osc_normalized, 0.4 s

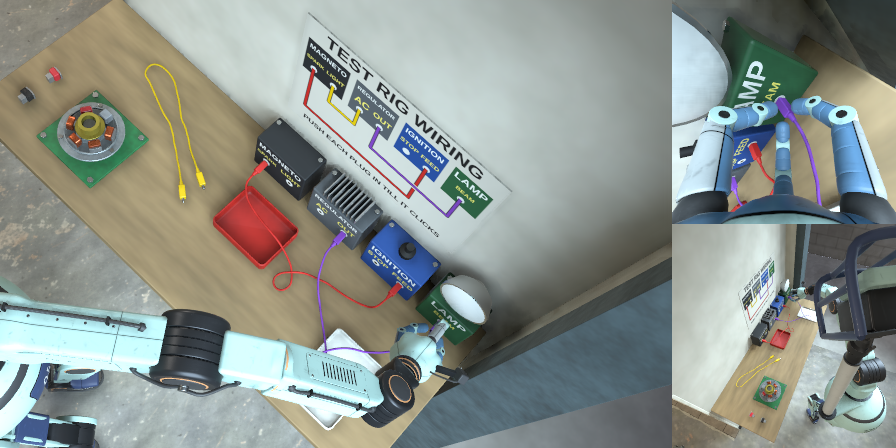R 793 32 62, 55 57 -61, -43 -43 -79, 21, tips 0 -17 144, 18 8 145, -18 8 145. Base. Camera 361 -276 1476, 16 34 -92, 99 -4 16

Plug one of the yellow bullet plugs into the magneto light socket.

[-0.139, -0.141, 0.163, 0.068, 0.117, -0.305, 0.60, 0.000, -0.013, 0.003, 0.006, 0.007, 0.005, 0.000, 0.000, 0.000, 0.000, 0.000, 0.000]
